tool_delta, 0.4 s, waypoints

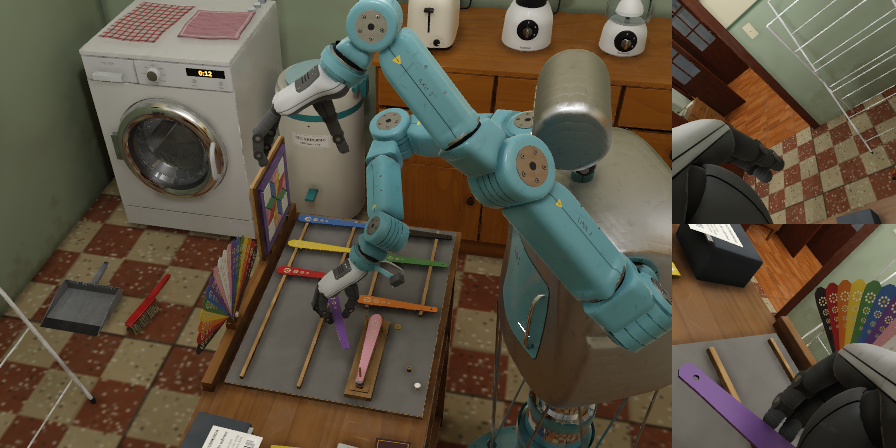R -43 1120 1065, -3 100 1, -98 -3 -21, 18, tips 15 30 124, 24 63 125, 7 63 125. L -72 589 892, 0 100 0, 99 0 12, 96, tips 15 12 123, 21 -106 124, 4 -106 125. Base. Camera 1225, -3 63 77, 100 4 0

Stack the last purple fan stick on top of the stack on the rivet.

R549457500500497548485t500503499i500498500m500498499 L500500500 B500500500
